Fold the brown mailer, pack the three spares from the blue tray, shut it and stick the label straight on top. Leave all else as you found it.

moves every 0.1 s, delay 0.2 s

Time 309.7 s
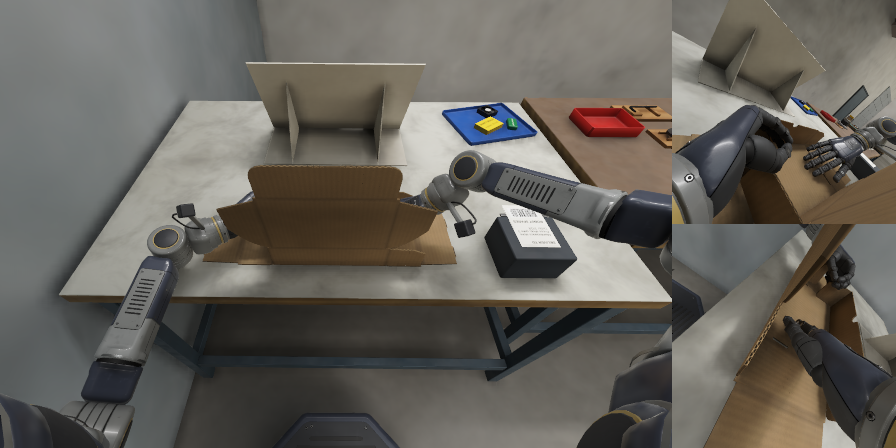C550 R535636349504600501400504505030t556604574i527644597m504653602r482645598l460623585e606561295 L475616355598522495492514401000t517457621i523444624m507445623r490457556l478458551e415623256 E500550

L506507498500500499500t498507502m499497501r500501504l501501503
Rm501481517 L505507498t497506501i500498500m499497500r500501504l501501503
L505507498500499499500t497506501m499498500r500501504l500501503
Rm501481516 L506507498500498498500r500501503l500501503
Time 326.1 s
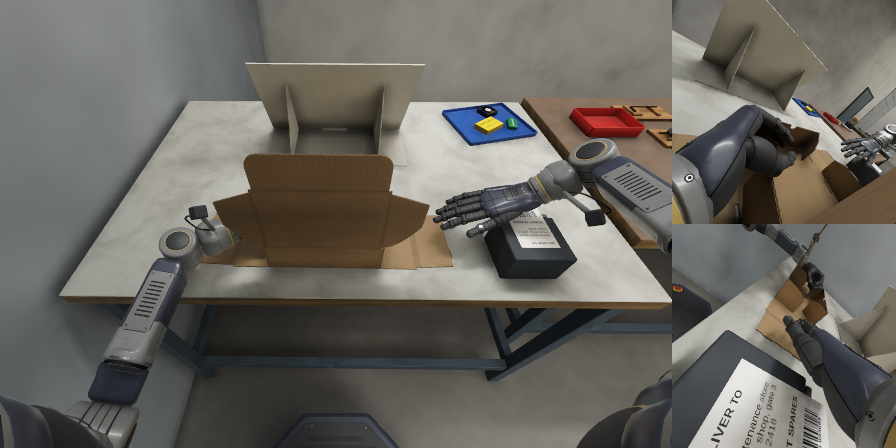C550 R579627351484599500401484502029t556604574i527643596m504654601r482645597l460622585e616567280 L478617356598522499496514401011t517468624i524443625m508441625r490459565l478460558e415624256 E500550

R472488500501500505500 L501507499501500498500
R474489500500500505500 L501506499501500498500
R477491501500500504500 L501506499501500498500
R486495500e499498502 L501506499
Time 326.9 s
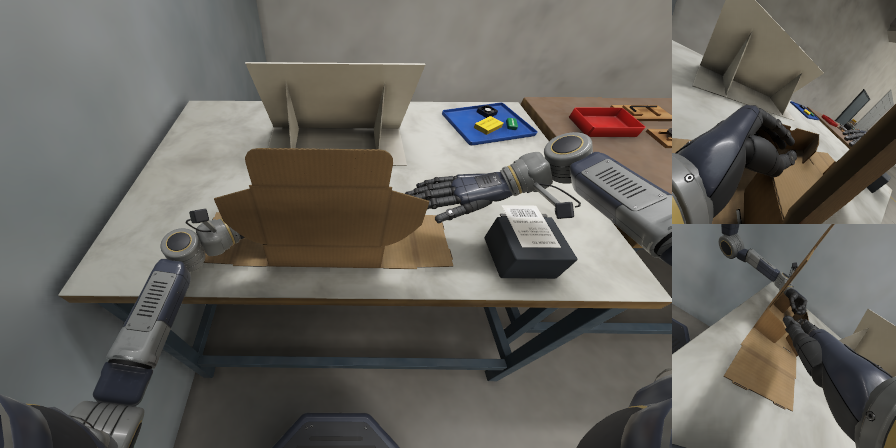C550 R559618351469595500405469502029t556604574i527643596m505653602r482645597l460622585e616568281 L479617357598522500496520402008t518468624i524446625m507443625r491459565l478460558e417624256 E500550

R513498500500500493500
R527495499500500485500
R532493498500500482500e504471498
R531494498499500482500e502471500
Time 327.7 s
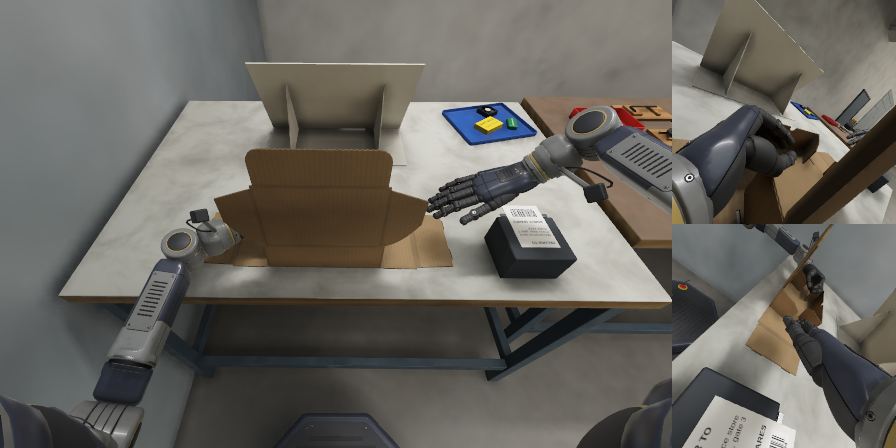C550 R579616350503600500400503502029t556604574i527643596m505653602r482645597l460622585e617552279 L479617357597522500495520402008t518468624i524446625m507443625r491460565l478460558e417624256 E500550

R517501499499500482500e494482506
R513504499500500482500e493482507
R509506499500500483500e493487507
R507508500500499484500e494496508
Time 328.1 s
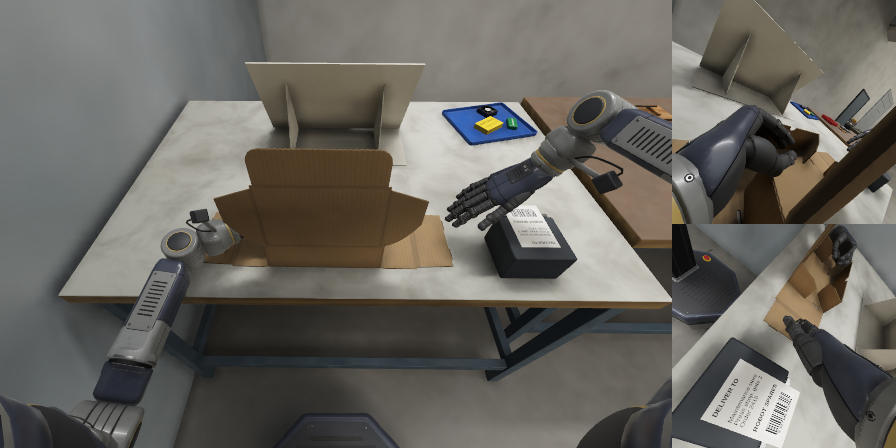C550 R589615350527596499404527502029t556604574i527643596m504653602r482645597l460622585e616546280 L479617357597522500496520402008t518468624i524446625m507443625r491460565l478460558e417624256 E500550

R502513500500499487500e496505508
R496517499500500491500
R492512499500500495500
R490504500
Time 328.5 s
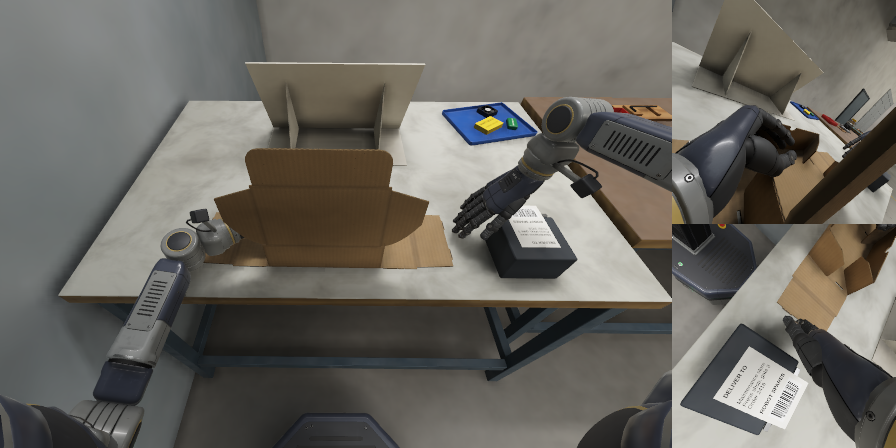C550 R593619350549587499413549502029t556604574i527643596m505653602r482645597l460622585e613543283 L479617357597522500495520402008t518467624i524446625m507443625r491460565l478460558e417624256 E500550

R490500500
R491500500
R494500500
R495500499
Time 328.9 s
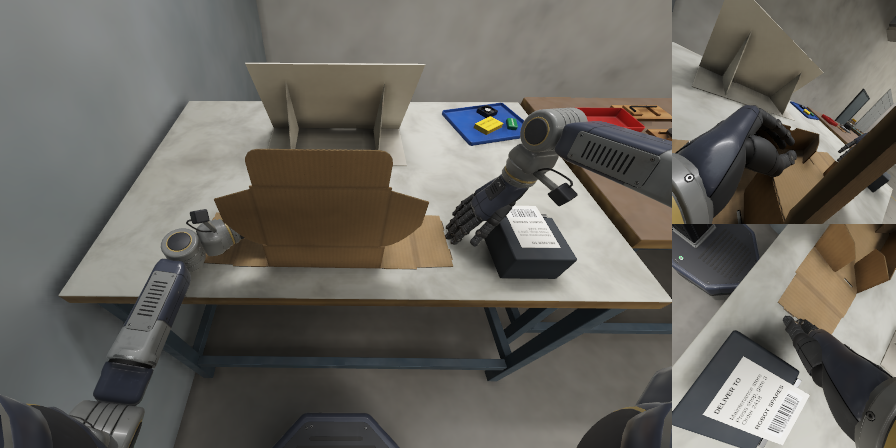C550 R589623350552585499415552502028t556604574i527643596m504652604r482645597l460622585e612544286 L479617357597522500495520402008t518467624i524446625m507443625r491460565l478460558e417624256 E500550

R496499499
R497498500
R497496500m500505495
R497495500m500505494
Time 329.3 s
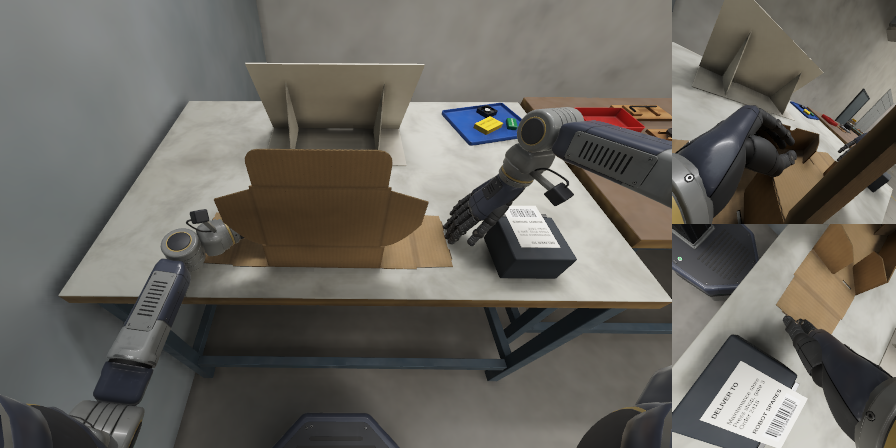C550 R588622350552585499415552502027t556604574i527643596m504649606r482645597l460622585e612544286 L479617357597522500496520402008t518467624i524446625m507443625r491460565l478460558e417624256 E500550

R498495499500500501500m499506493
R498495499500500502500m499507492
R497497500500500502500
Rm500507492
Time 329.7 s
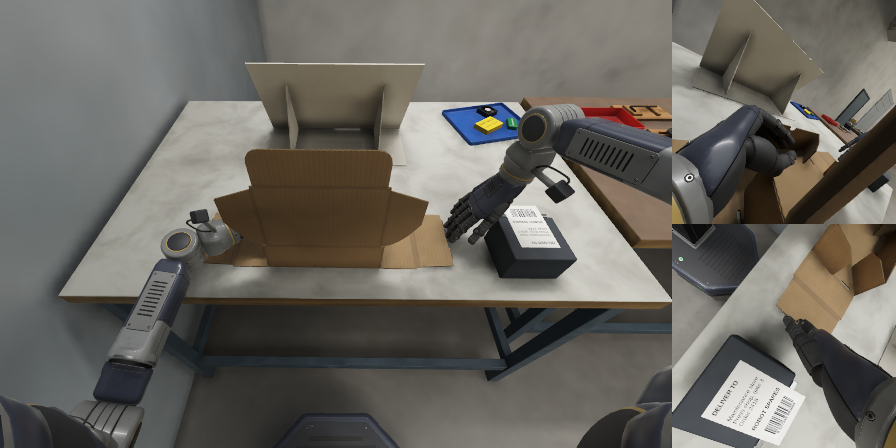C550 R588621350553585499415553502027t556604574i527643596m505650606r482645597l460622585e612543285 L479617357597522500496520402008t518467624i524446625m507443625r491460565l478460558e417624256 E500550

R496499500m500508491
hold
R497499500500500502500m499508490
R498500500500500506500m499507491
R499502500500500511500m499508490
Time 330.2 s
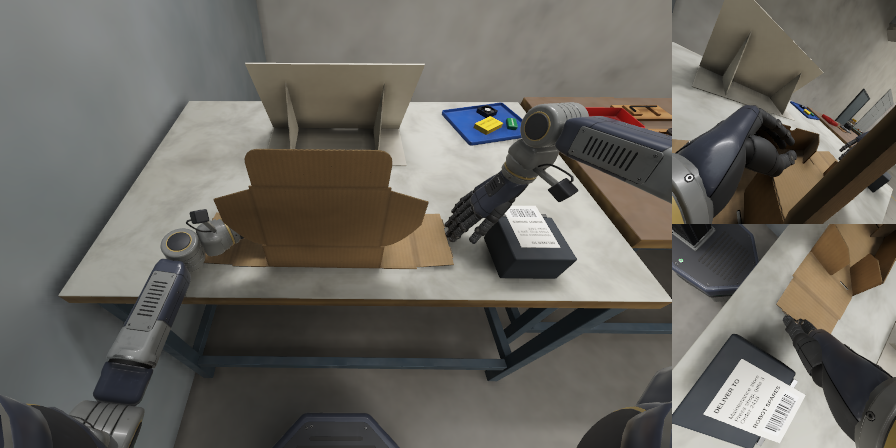C550 R589620350552585499415552502028t556604574i527643596m504651605r482645597l460622585e612544285 L479617357597522500496520402008t518467624i524446625m507443625r491460565l478460558e417624256 E500550

R500504500501500515500m499509489
R499505500501500517500m499510488e508518492
R498506500501500517500m499509489e506518494
R496506500501500517500m499509488
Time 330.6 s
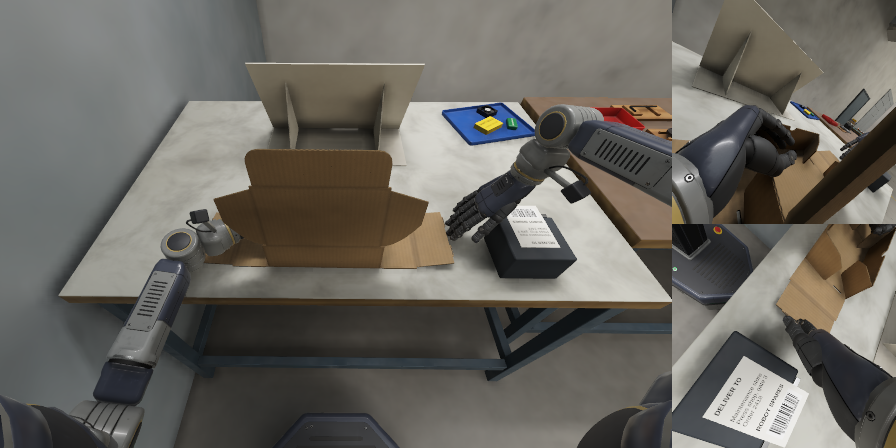C550 R590622350541591499409541502028t556604574i527643596m505650606r482645597l460622585e615548282 L479617357597522500496520402008t518468624i524446625m507443625r491460565l478460558e417624256 E500550

R498507500500500517500m500505492
R498507500500500517500
R496507500501500515500m500504494
R495506499501500514500m500501499
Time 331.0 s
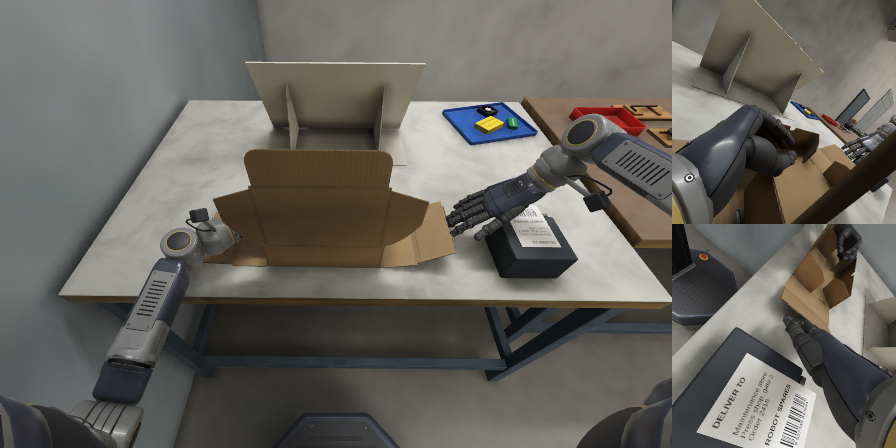C550 R588625350516599499401516502031t556604574i527643596m504658596r482645597l460622585e617557280 L479616357597522500496520402008t518468624i524446625m507443625r491460565l478460558e417624256 E500550

R493504499500500513500m500499501
R491503500500500511500e497513503
R489502500500500510500m501501499e497510503
R490502500500500509500m501499502e497510502
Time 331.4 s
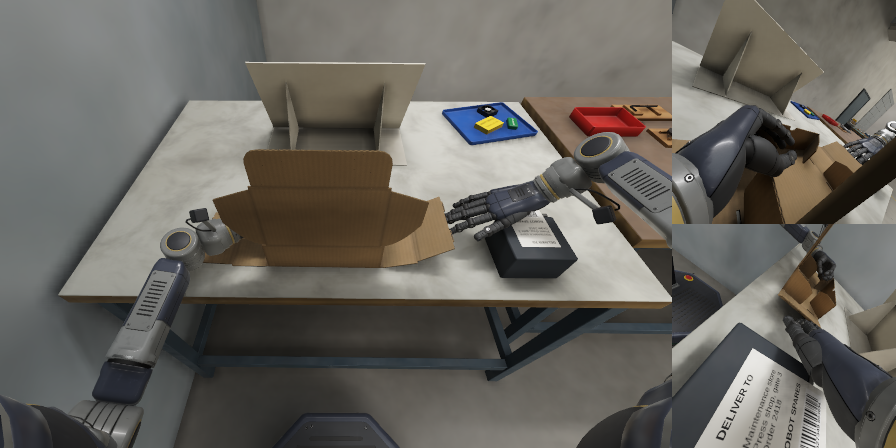C550 R585628350492600500400492502032t556604574i527643596m504658596r482645597l460622585e617567279 L479617357597523500496520402008t518468624i524446625m507443625r491460565l478460558e416624256 E500550

R493501500m501498502 L501506499
R496499500500500502500m501497503
R498499500
hold
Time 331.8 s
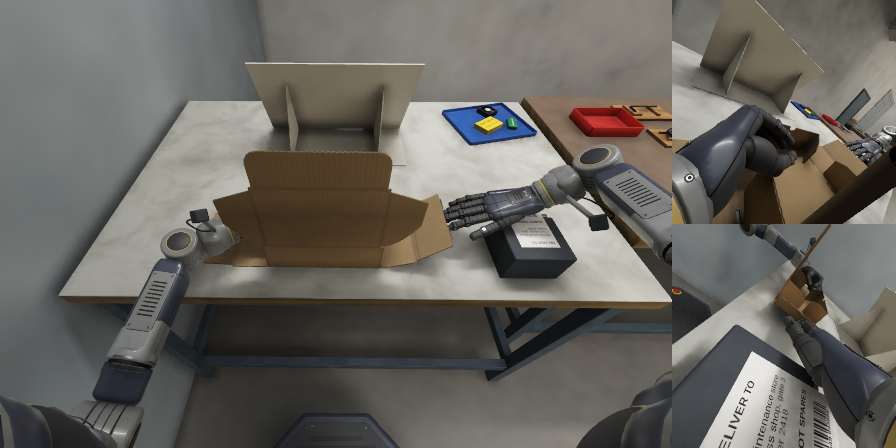C550 R582629350482598500402482502030t556604574i527643596m505655600r482645597l460622585e616570279 L479617357597523500496520402008t518468624i524446625m507443625r491460565l478460558e417624256 E500550

R498499500m500500501
R490494501
R481488502501500502500
R475486501501500504500m499501499
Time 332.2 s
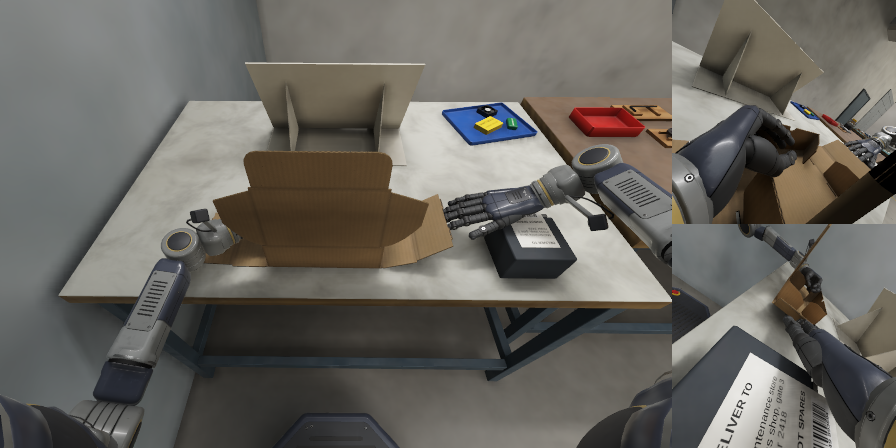C550 R581629350481598500402481503029t556604574i527643596m505654601r482645597l460622585e616570279 L479617357597522500496520402008t518468624i524446625m507443625r491460565l478460558e417624256 E500550

R473487500500500506500e499501502
R473488500500500506500m499502497e499499503
R473488500500500505500
R473489500500500505500m500502497
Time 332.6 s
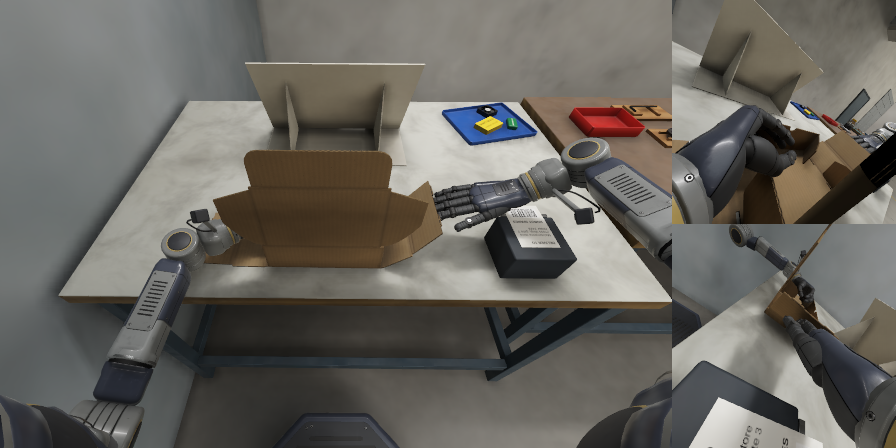C550 R570623351475597500403475502029t556604574i527643596m504653603r482645597l460622585e616570279 L479617357597522500496520402008t518468624i524446625m507443626r491460565l478460558e417624256 E500550

R476491500500500504500
R485494500
R494497500500500501500
hold
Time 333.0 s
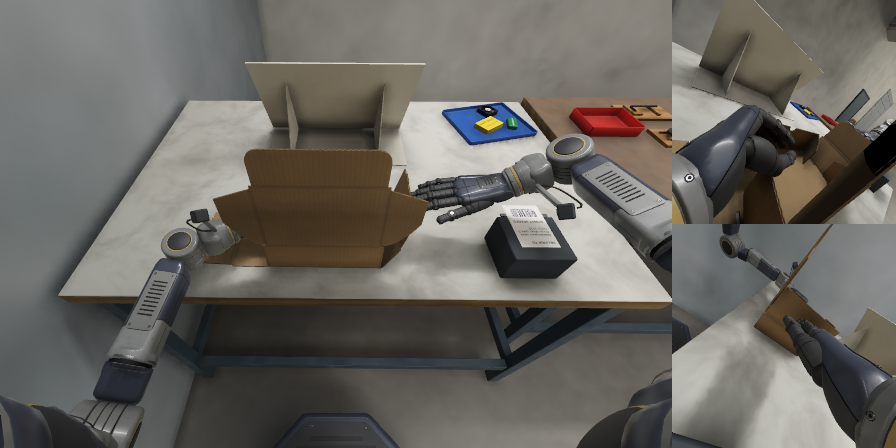C550 R559618351469595500405469502029t556604574i527643596m504653602r482645597l460622585e615571280 L479617357597522500495520402008t518467624i524446625m507443626r491460565l478460558e417624256 E500550

hold
Rm500500501
Rt510492505i500495506m500498503r500498501
Rt522467521i499486515m501487512r501475518l501492507
Rt514437538i498472523m502470519r504425518l506459519
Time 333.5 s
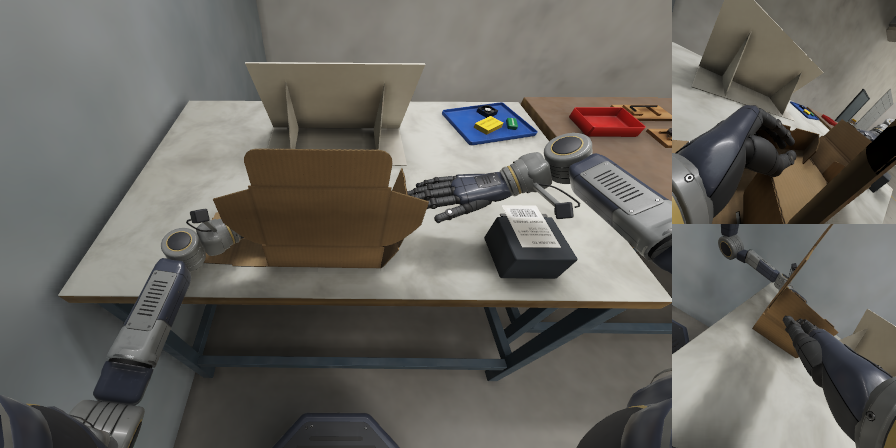C550 R559618351468595500405468502029t556604574i527643596m504654602r482645597l460622585e615571280 L479617357597522500495520402008t518467624i524446625m507443626r491460565l478460558e417624256 E500550

Rt480415545i498470521m502466518r507402482l515425501
Rt442414530i498480512m501468511r506425454l517429469
Rt450444513i499488506m500481504r504469452l505458459
Rt466470499m500487501l506490471
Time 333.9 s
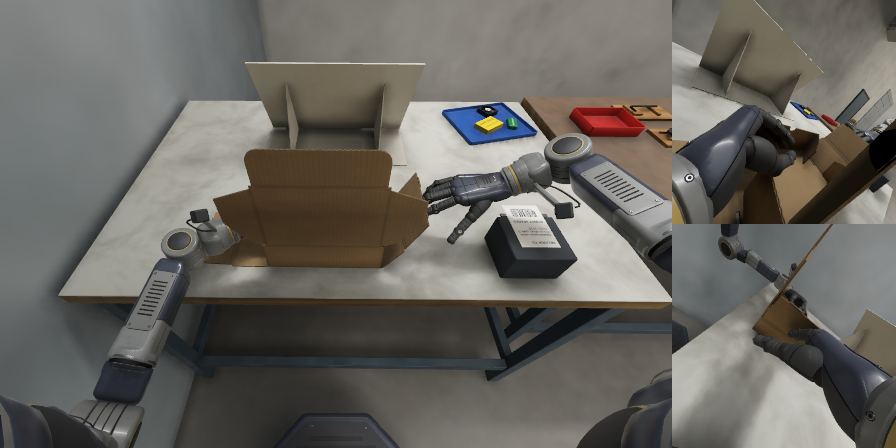C550 R559618351468595500405468502070t563532619i524614621m506620623r488553603l473563599e615571280 L479617357597522500495520402008t518467624i524446625m507443626r491460565l478460558e417624256 E500550

Rt488489497m500493500r500500492l504500493
R498498500500500501500t493503500i500492502m500494500l502500496
R491490502500499506500t496511500i500484501m500490500
R484482504500498511500t498514501i500485501m500488500
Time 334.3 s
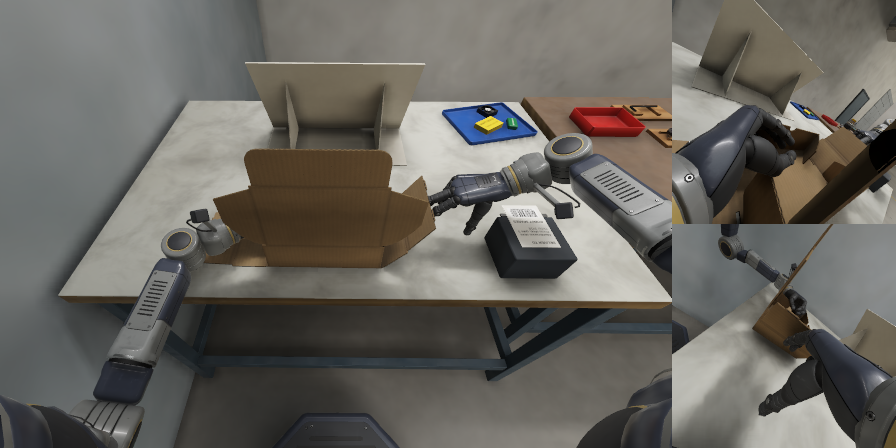C550 R559618351468595500405468502096t519490624i524606624m506604625r490540567l478539562e615571280 L479617357597522500495520402008t518467624i524446625m507443626r491460565l478460558e417624256 E500550

R480485504501498512500t499511500i500489500m500488500
R479493502500498513500t500512500i500489500m500488500
R479497501500497513500t500511500i500489500m500488500e488522506
R478498501500497511500t500511500i500490500m500490500e486524506
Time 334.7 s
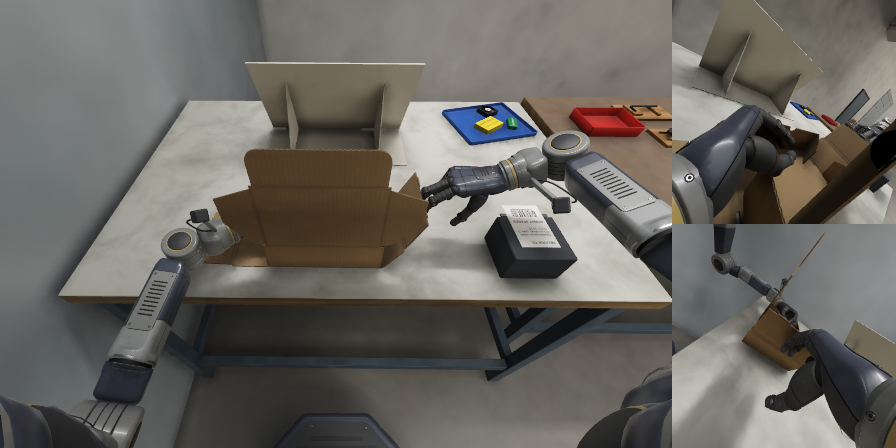C550 R553613352456590500410456500072t515503625i524590626m506590625r490540566l479539559e613575282 L479617357597522500495520402008t518467624i524446625m507443626r491460565l478460558e417624256 E500550

R477498501499498509500t500503500i500495500m500495500e485522507
R476498501499498507500t500502500i500497500m500498500e487515507
R475499501500498506500t500498500i500499500
R475500501500498506500t500505499i500496499m500497499r500500499
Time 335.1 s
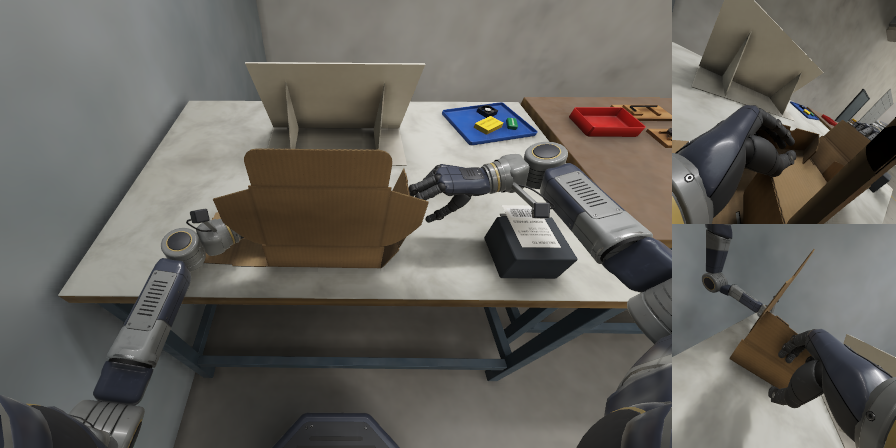C550 R543611353441581497419441497047t515515625i524578626m506577625r490540566l479539559e608584284 L479617357597522500495520402008t518467624i524446625m507443626r491460565l478460558e417624256 E500550

R478501501500498505500t501513498i500493499m500494499r500500497l501501498e485514507
R480502500500498503500t501518497i499491498m500492498l501500497
R482503500500498500500t500499500i500503500m500504501r500500501l500500501
R484503500500499497500i500507501m500509502l500500502
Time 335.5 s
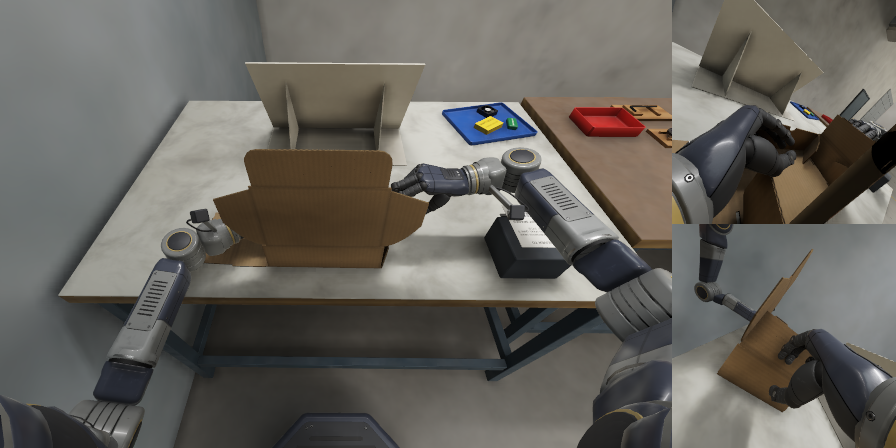C550 R533611353434575495425434495039t515519624i524573625m506573624r490540565l479539559e602590287 L479617357597522500496520402008t518467624i524446625m507443626r491460565l478460558e417624256 E500550

R486503500500499496500t499490502m500511503
R485504500500499496500i501508502m500511503
R486504500501499495500i501506501m500510503
R489503499501500494500i500501500m500509503
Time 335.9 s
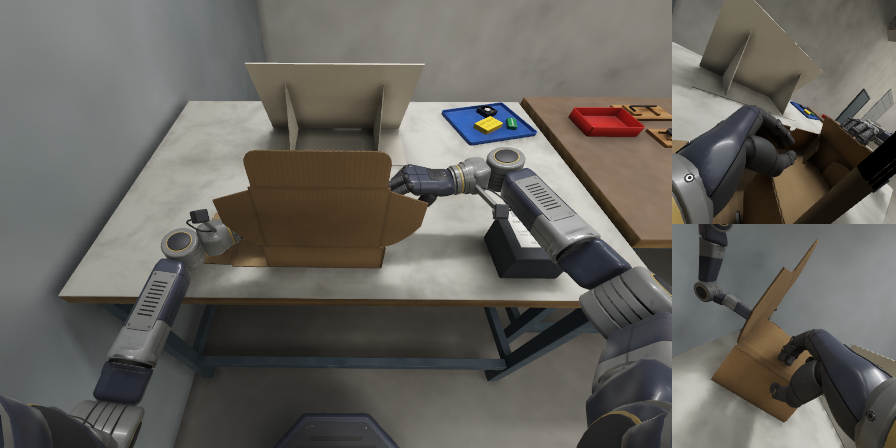C550 R527612354435576493424435493038t515519624i523573625m506572623r490540566l479539559e599591289 L478617357597522500496520402008t518467624i524446625m507443626r491460565l478460558e417624256 E500550

R492503499500500493500i500499500m500506502
R493503499500500493500i500498500m500503501
R493504500501500494500m500500501
R494504500501500494500m500498500
